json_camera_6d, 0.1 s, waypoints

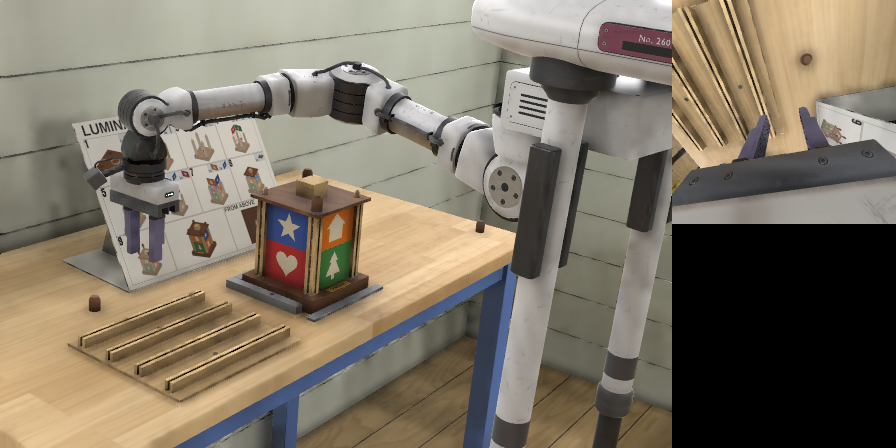R -308 41 1516, -6 94 33, -80 -25 55, 42. Base. Camera 1509, 7 -94 -33
{"arm": {"position": [-0.308, 0.041, 1.516], "rotation": [-0.603, 0.226, -0.765, -0.795, -0.248, 0.553], "gripper": 0.042}, "base": [0.000, 0.000, 0.000]}

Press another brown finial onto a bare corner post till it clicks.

{"arm": {"position": [-0.373, 0.074, 1.515], "rotation": [-0.603, 0.222, -0.767, -0.795, -0.255, 0.551], "gripper": 0.042}, "base": [0.000, 0.000, 0.000]}
